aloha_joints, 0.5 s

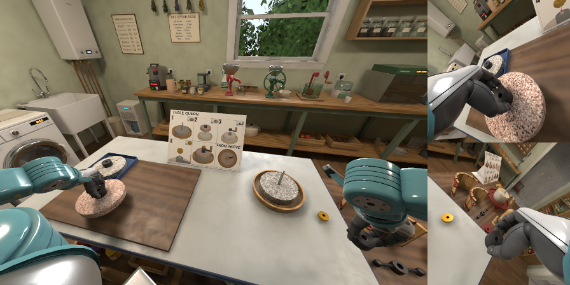R joints 113 25 -114 111 80 -101 146, 459 -177 178, 0 0 -100, 43 -90 0, 33, tips 14 22 124, 24 69 125, 6 71 125. L joints 91 134 -108 128 -137 52 -111, 196 606 105, 0 0 -100, -56 -83 0, 32, tips 16 -23 124, 24 -70 125, 5 -70 125. Torso joints 349. Base. Head 32 34. Camera 130 48 564, 70 44 -56, 53 -85 0
[1.590, 2.334, -1.883, 2.228, -2.389, 0.914, -1.939, 0.34, 0.016, -0.023, 0.124, 0.024, -0.070, 0.125, 0.005, -0.070, 0.125, 1.980, 0.440, -1.987, 1.933, 1.388, -1.756, 2.554, 0.35, 0.014, 0.022, 0.124, 0.024, 0.069, 0.125, 0.006, 0.071, 0.125, 0.349, 0.000, 0.000, 0.000, 0.557, 0.592]

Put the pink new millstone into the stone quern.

[1.586, 2.194, -1.760, 2.303, -2.324, 1.038, -1.934, 0.19, 0.020, -0.063, 0.108, 0.021, -0.049, 0.119, 0.005, -0.051, 0.117, 1.985, 0.444, -1.985, 1.940, 1.389, -1.759, 2.555, 0.19, 0.019, 0.054, 0.113, 0.022, 0.053, 0.120, 0.006, 0.055, 0.119, 0.347, 0.000, 0.000, 0.000, 0.557, 0.592]
